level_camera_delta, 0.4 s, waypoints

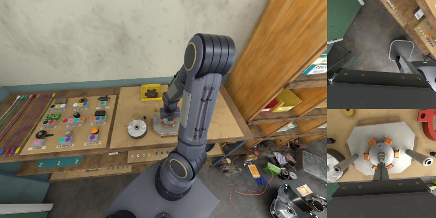R 36 648 405, -1 100 1, 100 0 9, 0. L -564 413 -113, 0 100 0, 73 0 68, 110. Base. Head -43 52. Camera 740, 0 79 61, 100 0 0

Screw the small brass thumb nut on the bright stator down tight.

R500496500500480500525 L500500501500500500500 B500500500
